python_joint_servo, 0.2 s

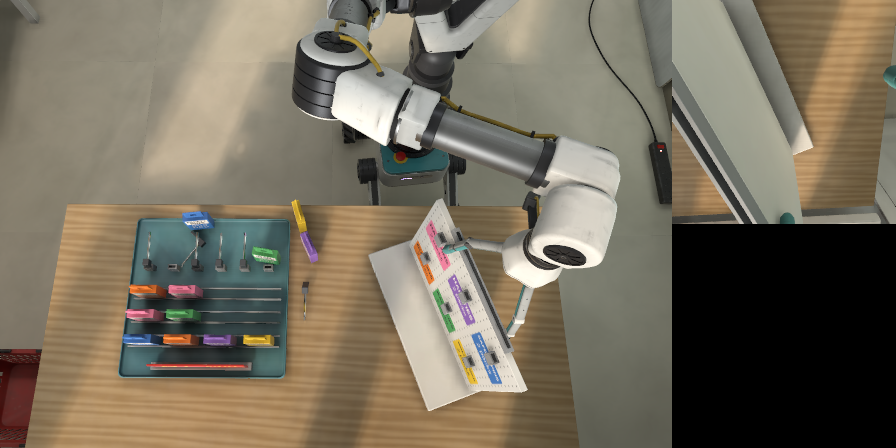R joints 128 20 -102 82 118 -92 9, 646 -45 288, 2 1 -100, 63 78 2, 175, tips 0 -102 197, 83 48 200, -80 50 200. Torso joints 267. Base. Camera 779 -341 1139, -30 3 -95, 10 99 0
arm.servo_j([2.232, 0.348, -1.784, 1.435, 2.062, -1.609, 0.158])
arm.gripper.move(0.175)
arm.move_thumb(0.000, -0.102, 0.197)
arm.move_index(0.083, 0.048, 0.200)
arm.move_middle(-0.080, 0.050, 0.200)
torso.move(0.267)
base.move(0.000, 0.000, 0.000)

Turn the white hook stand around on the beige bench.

arm.servo_j([2.263, 0.301, -1.838, 1.385, 2.094, -1.611, 0.364])
arm.move_thumb(0.000, -0.089, 0.202)
arm.move_middle(-0.099, 0.031, 0.196)
torso.move(0.266)
